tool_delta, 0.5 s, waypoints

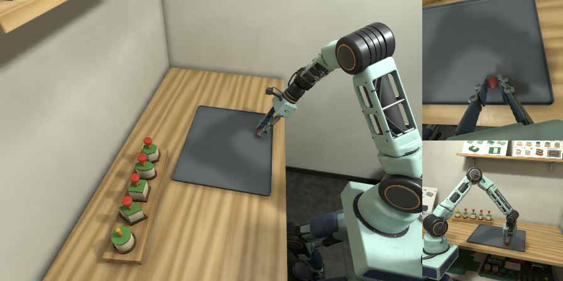R 230 748 807, -45 89 -2, -2 1 100, 28. Base. Camera 1606, 1 71 70, 100 -1 0

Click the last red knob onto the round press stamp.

R640360508500500500472 B500500500
